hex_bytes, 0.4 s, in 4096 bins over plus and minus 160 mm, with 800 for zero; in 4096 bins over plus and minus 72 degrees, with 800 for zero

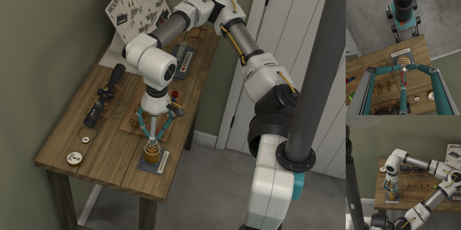R 18 979 784, 0 100 0, -90 0 -43, 19, tips 0 -15 200, 14 8 199, -14 8 199. Camera 1092, 6 74 67, 100 -8 0

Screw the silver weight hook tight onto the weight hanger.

8017FD8038007FA8FEFFF80085B7DC7897B27CE87C7BB7D5
